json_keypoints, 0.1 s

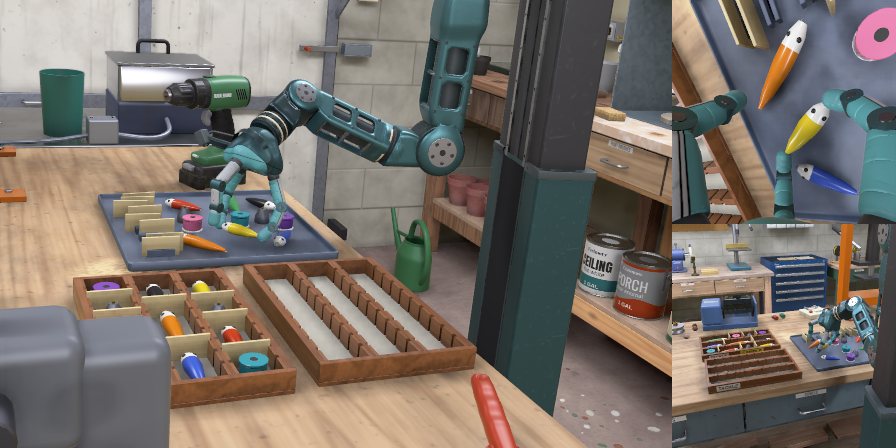R 450 124 46, 28 29 -91, -62 -67 -40, 84, tips 0 -49 152, 44 25 153, -44 26 152. Base. Camera 538 1486 490, -18 -94 -30, -98 16 8
{"arm": {"points": [416.6, 89.0, 156.1, 481.9, 159.5, 67.3, 417.6, 89.3, 25.3], "thumb": [0.0, -49.2, 152.2], "index": [44.0, 25.4, 152.5], "middle": [-44.2, 25.5, 152.3]}, "base": [0.0, 0.0, 0.000]}

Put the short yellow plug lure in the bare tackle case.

{"arm": {"points": [413.0, 91.2, 177.7, 477.3, 161.6, 89.0, 419.0, 89.6, 47.6], "thumb": [0.0, -49.6, 152.2], "index": [42.1, 24.9, 152.4], "middle": [-42.4, 25.1, 152.3]}}
